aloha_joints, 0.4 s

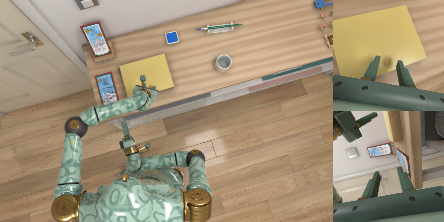R joints 42 10 -95 106 -23 -98 -153, 419 80 75, 96 27 -7, -7 -1 -100, 40. L joints 90 5 -98 76 -147 75 46, 606 -47 82, 52 -14 -84, -26 -97 -1, 39. Torso joints 306. Base. Camera 251 -137 1471, 16 0 -99, -2 -100 -1
[1.570, 0.089, -1.717, 1.323, -2.574, 1.309, 0.796, 0.36, 0.726, 0.169, -1.658, 1.850, -0.408, -1.713, -2.668, 0.36, 0.306, 0.000, 0.000, 0.000]

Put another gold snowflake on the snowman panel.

[1.562, 0.083, -1.715, 1.307, -2.576, 1.302, 0.795, 0.36, 0.726, 0.170, -1.658, 1.850, -0.408, -1.712, -2.668, 0.36, 0.306, 0.000, 0.000, 0.000]
